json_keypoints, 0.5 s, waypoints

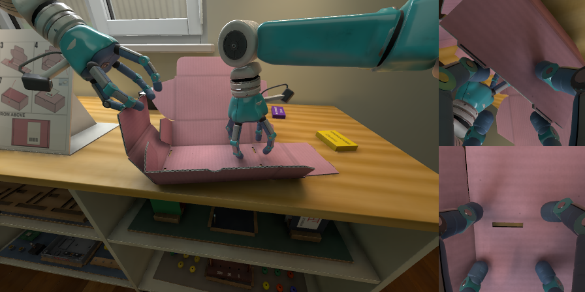R 510 -76 20, 2 -16 -99, -76 64 -12, 70, tips 0 -41 123, 41 0 123, 0 42 123, -43 0 123. L 475 141 143, 5 -65 -76, -5 75 -66, 57, tips 0 36 124, 34 0 123, 0 -34 123, -35 0 123. Base. Head 0 31. Camera 167 -1 224, 86 0 -51, 0 -100 0
{"right": {"points": [507.4, -56.5, 138.7, 543.9, -104.5, 25.7, 475.4, -47.3, 15.0], "thumb": [0.0, -41.3, 123.0], "index": [41.4, 0.0, 123.1], "middle": [0.0, 41.9, 123.0], "ring": [-42.6, 0.0, 123.2]}, "left": {"points": [469.7, 219.8, 233.7, 473.1, 170.2, 118.0, 477.2, 112.5, 168.1], "thumb": [0.0, 35.6, 123.5], "index": [34.2, 0.0, 122.8], "middle": [0.0, -34.3, 123.0], "ring": [-34.5, 0.0, 123.1]}, "base": [0.0, 0.0, 0.000], "head": [-0.002, 0.541]}

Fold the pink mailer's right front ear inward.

{"right": {"points": [505.7, -55.1, 124.2, 548.2, -113.9, 13.7, 464.7, -42.5, -0.8], "thumb": [0.0, -41.5, 123.0], "index": [42.2, 0.0, 123.1], "middle": [0.0, 62.6, 122.9], "ring": [-42.6, 0.0, 124.3]}, "left": {"points": [418.9, 263.4, 251.6, 428.2, 218.2, 137.8, 437.7, 176.1, 167.3], "thumb": [0.0, 24.1, 120.6], "index": [20.1, 0.0, 119.3], "middle": [0.0, -19.9, 119.5], "ring": [-20.0, 0.0, 119.6]}, "head": [0.000, 0.540]}
